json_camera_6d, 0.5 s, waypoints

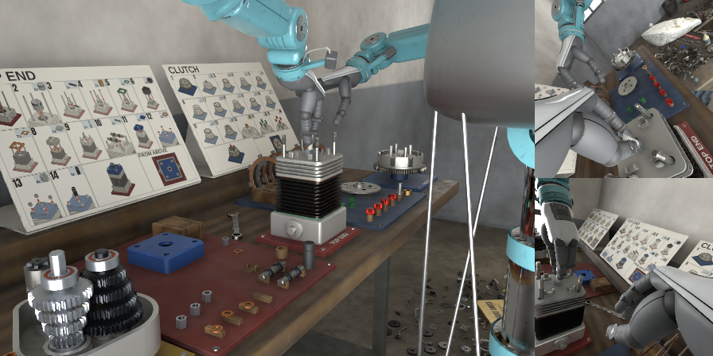R 134 -132 1097, -13 95 -27, -98 -16 -9, 21, tips 15 29 125, 21 65 125, 4 65 125. L 80 -75 940, 1 97 24, -39 22 -89, 0, tips 15 -38 123, 16 -57 125, 7 -45 63. Base. Camera 340, -1 -97 -23
{"right": {"position": [0.134, -0.132, 1.097], "rotation": [0.129, -0.257, -0.958, -0.984, -0.156, -0.091], "gripper": 0.021, "thumb": [0.015, 0.029, 0.125], "index": [0.021, 0.065, 0.125], "middle": [0.004, 0.065, 0.125]}, "left": {"position": [0.080, -0.075, 0.940], "rotation": [0.921, 0.084, -0.380, -0.390, 0.221, -0.894], "gripper": 0.000, "thumb": [0.015, -0.038, 0.123], "index": [0.016, -0.057, 0.125], "middle": [0.007, -0.045, 0.063]}, "base": [0.000, 0.000, 0.000]}

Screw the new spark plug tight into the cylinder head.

{"right": {"position": [0.135, -0.132, 1.097], "rotation": [0.130, -0.257, -0.958, -0.983, -0.156, -0.091], "gripper": 0.021, "thumb": [0.016, 0.029, 0.124], "index": [0.021, 0.065, 0.125], "middle": [0.004, 0.065, 0.125]}, "left": {"position": [0.079, -0.075, 0.940], "rotation": [0.308, 0.217, -0.926, -0.951, 0.084, -0.296], "gripper": 0.000, "thumb": [0.017, -0.050, 0.119], "index": [0.019, -0.042, 0.119], "middle": [0.007, -0.045, 0.063]}, "base": [0.000, 0.000, 0.000]}
